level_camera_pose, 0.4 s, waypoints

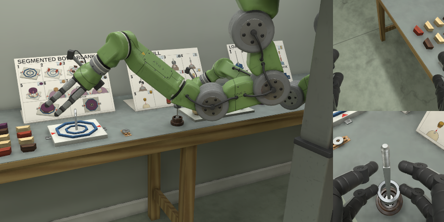R 49 501 1522, -76 62 19, 24 0 97, 26, tips 18 -21 147, 18 21 147, -18 22 147, -18 -22 147. L -312 348 1041, -74 67 2, 3 0 100, 126, tips 18 74 147, 18 -74 147, -18 -74 147, -18 74 147. Base. Camera 603, 1 34 94, 100 -2 0
R512625630424562519524500597026t500500500i500500500m500500500r500500500 L422587510426567502503500600126t500500500i500500500m500500500r500500500 B500500500

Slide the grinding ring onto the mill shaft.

R512636630424562519525500597026m500485495r500516495
